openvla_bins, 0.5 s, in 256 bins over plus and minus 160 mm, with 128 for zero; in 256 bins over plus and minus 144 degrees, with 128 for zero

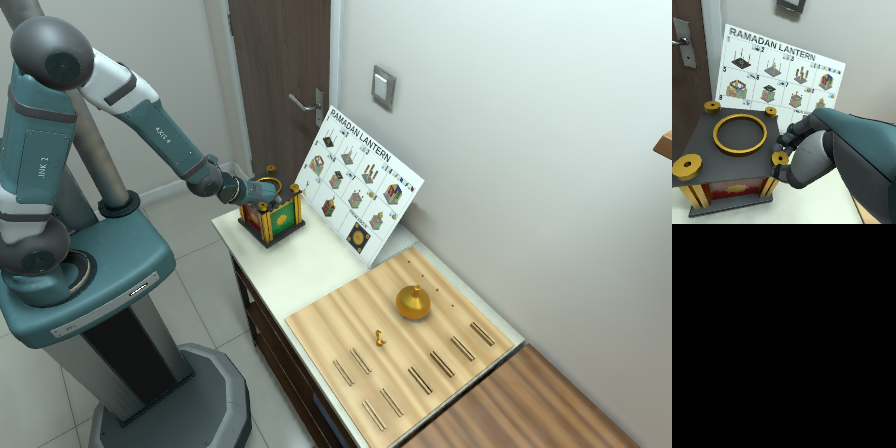R -197 -54 1104, -10 34 94, 98 -12 14, 15, tips 10 30 123, 24 58 126, 6 62 125. Base. Camera 943, 3 -68 -73

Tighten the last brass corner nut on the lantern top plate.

128 128 128 128 128 128 53 122 104 136 131 140 132 130 143 133 128 128 128
